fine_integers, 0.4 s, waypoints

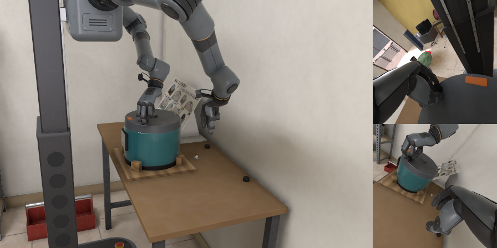R 412 -249 267, 1 0 -100, 17 98 0, 42, tips 16 18 124, 26 76 125, 6 76 125, -13 40 66. L 240 -14 233, 2 0 -100, 66 75 2, 18, tips 17 -31 123, 25 -68 125, 6 -64 125, -13 -42 57. Base. Camera -115 -1300 682, 36 87 -33, 93 -37 5
41190,-24914,26746,2746,31241,23,4206,1632,1752,12389,2616,7586,12505,560,7630,12523,-1310,4012,6639,24032,-1360,23254,11081,29148,121,1825,1670,-3138,12318,2545,-6819,12461,560,-6407,12474,-1348,-4211,5674,0,0,0

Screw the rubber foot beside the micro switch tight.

41162,-24844,26787,2744,31237,24,4195,1626,1693,12389,2585,7650,12502,560,7623,12526,-1314,4011,6649,23903,-1324,23259,22056,22264,74,377,1891,-4890,11734,2441,-5870,12241,560,-5499,12067,-1328,-4162,5697,-4,0,-2
